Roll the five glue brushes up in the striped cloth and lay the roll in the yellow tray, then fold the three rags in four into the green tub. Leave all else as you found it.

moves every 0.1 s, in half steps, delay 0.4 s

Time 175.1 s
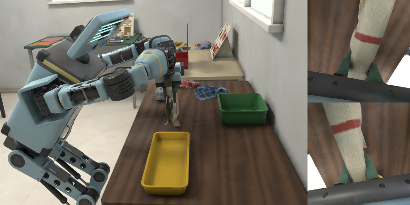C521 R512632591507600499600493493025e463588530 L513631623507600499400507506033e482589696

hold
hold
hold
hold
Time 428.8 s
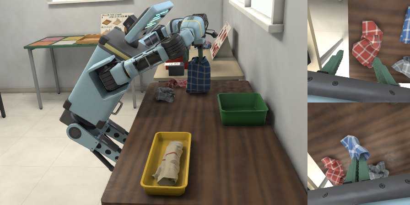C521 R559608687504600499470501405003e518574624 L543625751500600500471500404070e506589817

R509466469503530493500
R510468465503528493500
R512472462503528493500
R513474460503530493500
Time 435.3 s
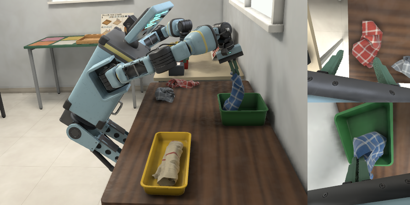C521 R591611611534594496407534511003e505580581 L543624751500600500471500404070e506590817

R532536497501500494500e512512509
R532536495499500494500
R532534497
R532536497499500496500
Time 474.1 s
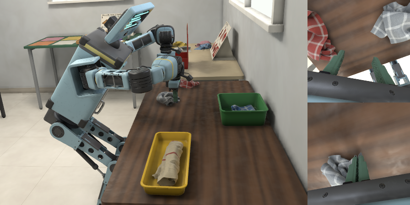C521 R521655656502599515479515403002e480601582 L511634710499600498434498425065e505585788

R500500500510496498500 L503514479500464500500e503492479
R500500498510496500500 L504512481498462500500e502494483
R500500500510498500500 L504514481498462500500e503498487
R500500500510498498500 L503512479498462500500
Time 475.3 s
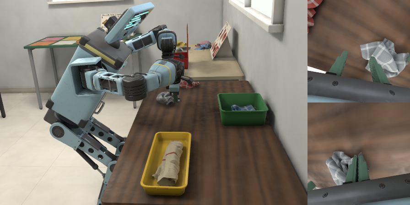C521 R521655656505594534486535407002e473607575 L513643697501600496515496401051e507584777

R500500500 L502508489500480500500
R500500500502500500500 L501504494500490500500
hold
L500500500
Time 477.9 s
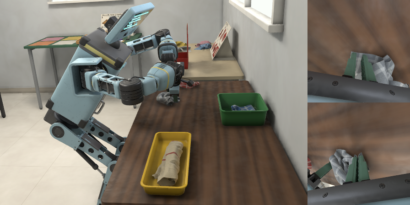C521 R521654656505590543489543411002e470610572 L514661690503600495551494414013e510590768

L500504500500500500525
hold
hold
hold
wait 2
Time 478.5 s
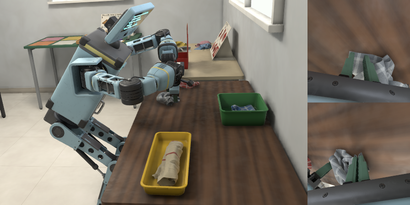C521 R521654656505590543489543411002e470610572 L514661690503600495551495414028e510590768

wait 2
L500504502502500501500
L500506500507500504500
L500506500507500504500
hold
L500506500
hold
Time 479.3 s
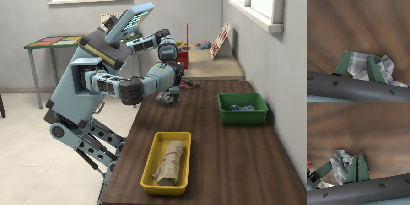C521 R521654656505590543489543411002e470610572 L514661690503600496551495414038e510590768

hold
L500508502
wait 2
L500506500500500500493
hold
L500508500500500500493
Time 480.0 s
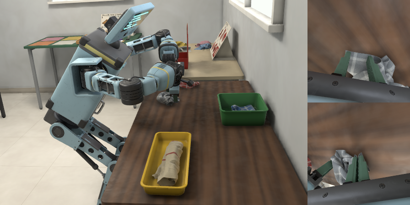C521 R521654656505590543489543411002e470610572 L514661690501600499551499414038e511590766

hold
L500506502500500500493
hold
L500508500502500500493
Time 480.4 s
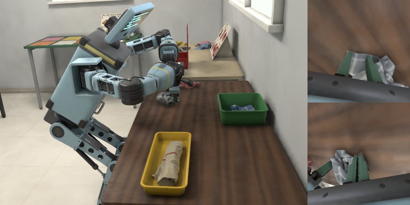C521 R521654656505590543489543411002e470610572 L514661690501600499551499414025e511590766

hold
L499506502500502500496
hold
L500508502500500502497
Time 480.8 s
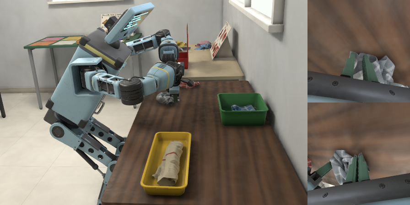C521 R521654656505590543489543411002e470610572 L514661690501600499551498414012e511590767

hold
L500506500502500500500
hold
L500508500
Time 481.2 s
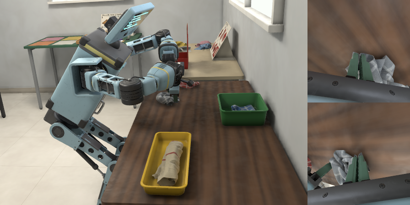C521 R521654656505590543489543411002e470610572 L514661690501600498550498414003e511590767

L500508500500500500504
hold
L500506500
hold
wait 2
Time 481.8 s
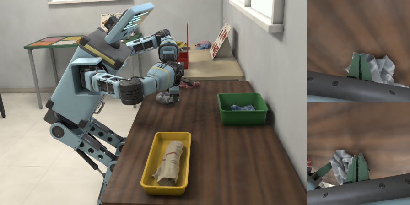C521 R521654656505590543489543411002e470610572 L514661690501600499551498414003e511590767

hold
R500490498498500500500 L502494501502504501500
R499478496496500501500 L505476503502508501500
R501462496492498500500 L507454504502512501500
R501452496490498500500 L510438508500514502500
R501446496488498501500e511458514 L515434511500516500500
R505446495488500503500 L516434508502518500500
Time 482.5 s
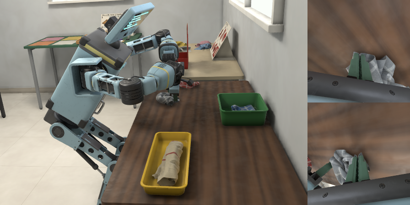C521 R521653656505590542489543410002e470609572 L515660690500600500549500413003e511590767

R509446494488500503500 L520436508502520500500
R511448493488500501500 L524438507500522502500
R511444495486500501500 L529438508500522502500e490474502
R512442497486500501500 L529438508500520500500
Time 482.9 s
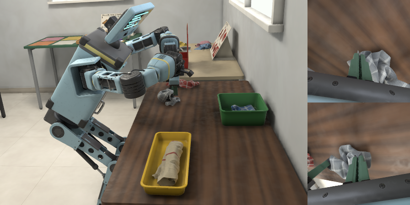C521 R521642655504593535490535407002e472603574 L517647692500600500539500408003e509586769

R512444497488500501500 L526438506500520500500
R514444497488500501500 L526438506500520500500
R513444495488500501500 L526438506500520500500
R513444495488500503500 L526438506502520500500
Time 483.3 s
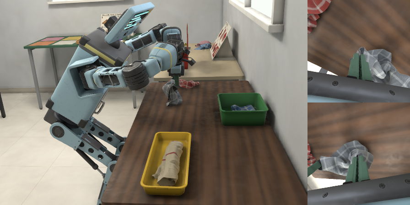C521 R523630654503596526489526404002e475595579 L523634694499600500524501403003e507580769

R514440497488500503500e508456533 L524436505502516500500
R514438499490500500500 L521438503500512500500
R516438498490500500500 L521436503500510500500e488474482
R516438496490500500500 L521436503500510500500e487470478
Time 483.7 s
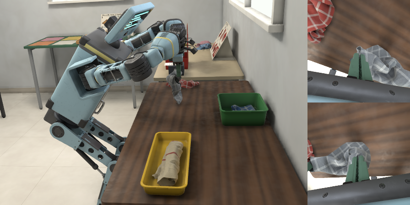C521 R526618653502598518489518402002e479588585 L528620695499600500509500400003e506577769

R516438496490500500500 L521436501500510500500
R514440497492500500500 L521438501500510500500
R514440499492500500500 L521436503500510498500
R514440499490500500500 L519438504500510498500
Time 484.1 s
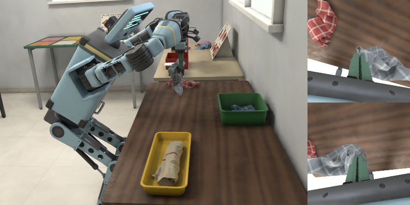C521 R529604652501599510488510401002e481579592 L533606696499600501499501400003e504572765

R512452497492500502500 L515450503500508500500
R510466498494500501500e495470532 L511464502
R505482497e492478516 L506482499502502500500
L502494500
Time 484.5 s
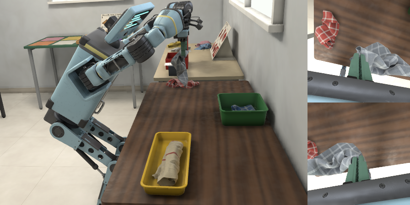C521 R532591651501600504488504401002e482571601 L537592696500600500492500400003e501567759

R500500500
hold
hold
hold
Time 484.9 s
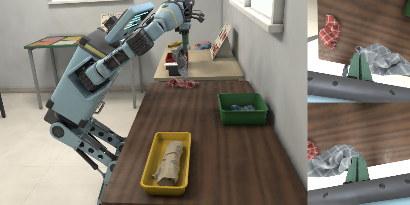C521 R534584651500600500488500401002e481565608 L539586696499600501488501401003e499564753

hold
hold
hold
hold
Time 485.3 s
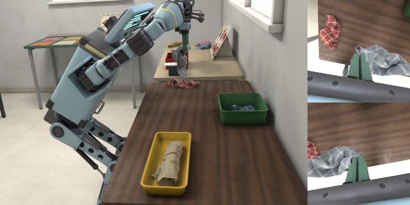C521 R534584651500600500488500401002e481565608 L540586696500600501489501401003e499564753

hold
hold
hold
hold
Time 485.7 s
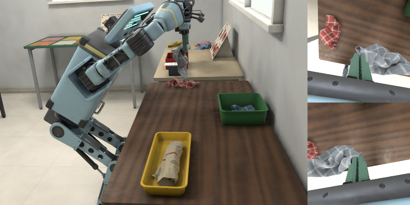C521 R534585651500600500488500401002e481565608 L539586696500600501489501401003e499564753

hold
hold
hold
hold
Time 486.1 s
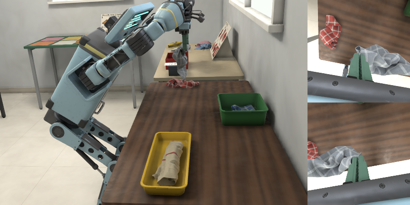C521 R534585651500600500488500401002e481565608 L539586696500600501489501401003e499564753

hold
hold
hold
R500500498 L500500502
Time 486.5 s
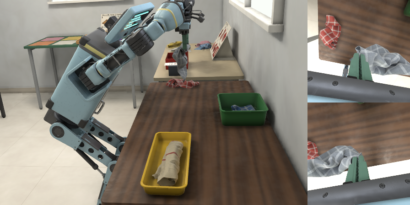C521 R534585651500600500488500401002e481565608 L539586696500600501489501401003e499564753

R501500494 L501500506
R500500490 L502500510
R499500488 L501500512
R497500488 L501500512
R497500488 L500500510
R500500490 L500500510
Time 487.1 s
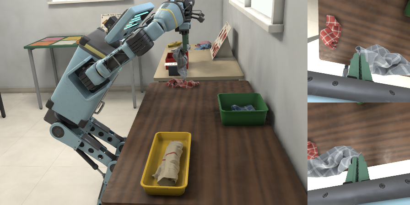C521 R534585650500600500488500401002e481565607 L540586697500600501489501401003e499564753

R500500490 L501500512
R499500488e492494492 L503500512
R497500488 L503500512
R497500488 L501500512
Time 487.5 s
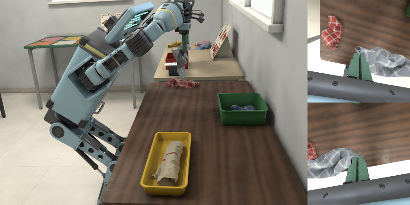C521 R534585648500600500488500401002e480566605 L540586700500600501489501401003e499564756

R499500488 L501500512
R500500490 L502500510
hold
hold
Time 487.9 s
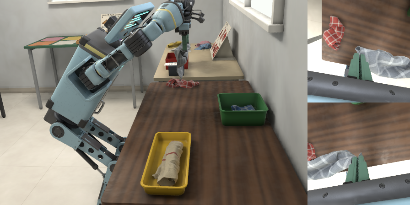C521 R533585645500600500488500401002e479565604 L540586702500600501488501401003e500565758

hold
hold
hold
hold
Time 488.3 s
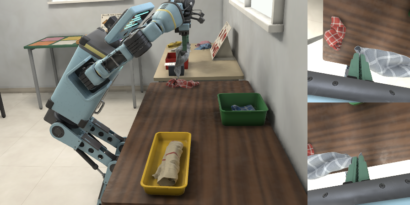C521 R533585644500600500488500401002e479565602 L541586704500600501489501401003e500565760

hold
hold
hold
hold
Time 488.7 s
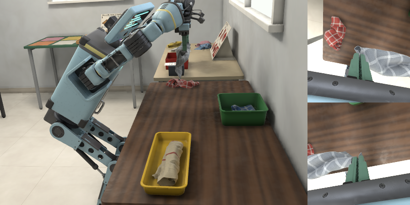C521 R533585644500600500488500401002e479565602 L541586704500600501489501401003e500565760

hold
hold
hold
hold
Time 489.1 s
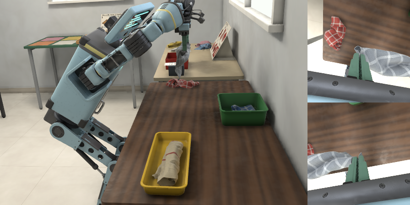C521 R533585644500600500488500401002e479565602 L541586704500600501489501401003e500565760

hold
hold
hold
hold
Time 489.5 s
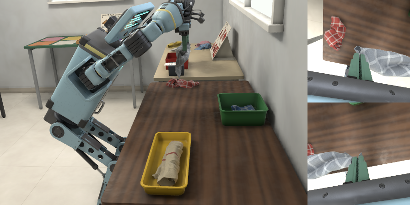C521 R533585644500600500488500401002e479565602 L541586704500600501489501401003e500565760

hold
R499500496 L499500504e495494505
R498500492 L500500508
R497500488 L501498512
R499498488 L503500512
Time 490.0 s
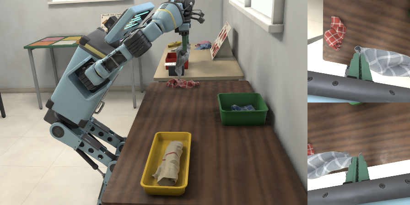C521 R533585644500600500488500401002e479565602 L541586704500600501489501401003e500565760

R499500488 L503500512
R500500490e492494494 L503500512
R499500488 L501500512
R497500488 L501500512
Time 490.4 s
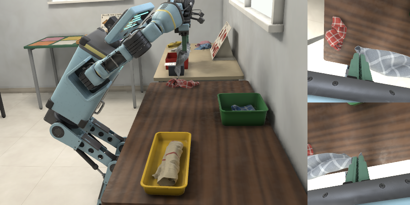C521 R533585642500600500488500401002e478566601 L541585706500600501489501401003e499564761

R497502488 L501500512
R499500488 L502500510
R500498490 L500500510
R500500490 L501500512
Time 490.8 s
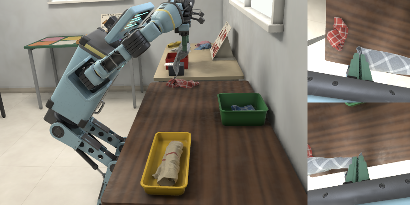C521 R533585639500600500488500401002e477565600 L541585708500600501489501401003e499564763

R499500488 L501500512
R497500488 L503500512
R497500488e490492494 L503500512
R499500488e490494494 L501500512
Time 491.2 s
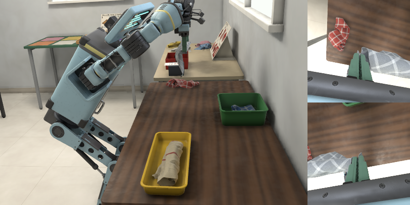C521 R532585637500600500488500401002e477566598 L541586710500600501489501401003e500564766

L500500508
R499500496
hold
hold
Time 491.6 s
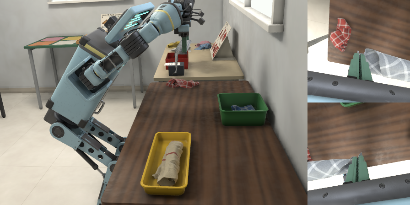C521 R532585634500600500488500401002e475565597 L542586713500600501489501401003e500565768

hold
hold
hold
hold
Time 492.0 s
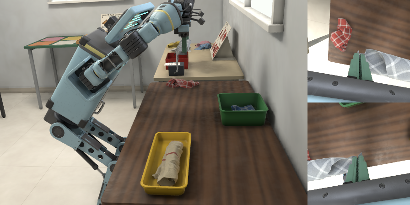C521 R532585634500600500488500401002e475565596 L542586714500600501489501401003e500565769

hold
hold
hold
hold
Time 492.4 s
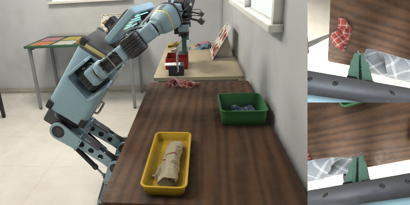C521 R532585634500600500488500401002e475565596 L542586714500600501489501401003e500565769

hold
hold
hold
hold
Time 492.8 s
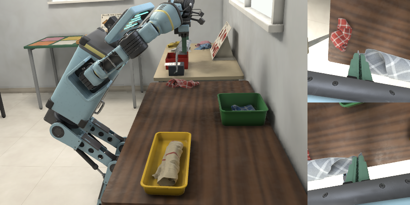C521 R532585634500600500488500401002e475565596 L542586714500600501489501401003e500565769

hold
hold
hold
hold
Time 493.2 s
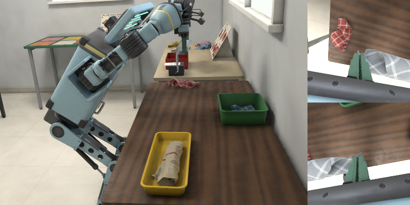C521 R532585634500600500488500401002e475565596 L542586714500600501489501401003e500565769

hold
hold
R490508500 L488506501
R475518500 L475516500
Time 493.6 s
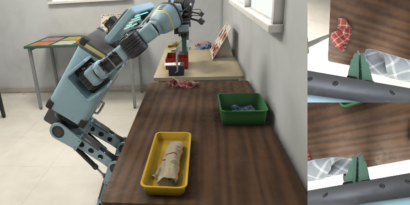C521 R532585634500600500488500401002e475565596 L542586714500600501489501401003e500565769

R461528499 L461526501
R450534497 L449532500
R444538499 L444534499498502500500e496508544
R444540499 L444536499e495506540
